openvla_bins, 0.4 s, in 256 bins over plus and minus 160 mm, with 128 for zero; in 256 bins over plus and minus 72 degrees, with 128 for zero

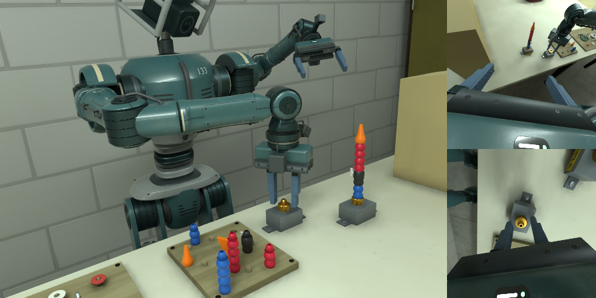R 130 108 746, 7 95 29, 88 8 -47, 36. L 291 -230 1013, 11 77 -63, -99 16 2, 110. Base. Camera 1388, -7 -95 -29

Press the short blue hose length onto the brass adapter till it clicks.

115 110 118 132 144 128 84 128 128 128 128 128 128 255 128 128 128
